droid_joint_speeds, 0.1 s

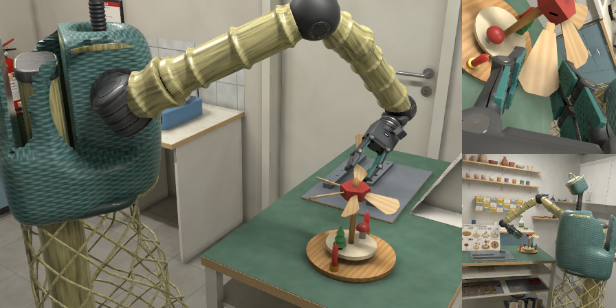R joints 124 28 20 88 132 105 -45, 657 -415 1067, -75 -36 -55, -65 50 57, 42. Torso joints 718. Base. Camera -107 -1533 1667, 31 87 -39, 94 -34 -2

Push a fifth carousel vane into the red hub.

[0.02, 0.01, -0.02, 0.05, -0.04, 0.02, -0.02, 0.71, 0.000, 0.000, 0.000, 0.00]
